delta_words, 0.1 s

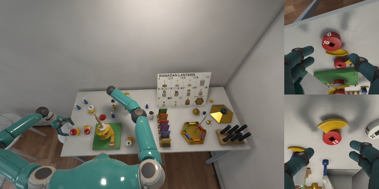R -129 1046 637, 41 91 9, -20 0 98, 67, tips 0 -43 145, 12 42 146, -12 42 147. L -559 1046 420, 41 91 -12, 29 0 96, 66, tips 0 42 145, 12 -41 146, -12 -41 146. Base. Camera 1112, -1 82 57, 100 1 0

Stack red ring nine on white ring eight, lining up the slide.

R right 0 open 1t500499500i500500500m500500500 L right 3 down 10 tipaway 0 close 5t500495500i500504500m500504500 B500500500
